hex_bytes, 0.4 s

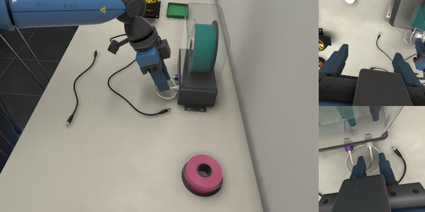R 33 443 499, 39 92 -2, -6 0 -100, 30. L 55 263 717, 0 100 0, -6 0 -100, 94. Camera 1297, 4 73 68, 100 -5 0

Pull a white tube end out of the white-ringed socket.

7FE8008EF800800800AF8800800800800800800000
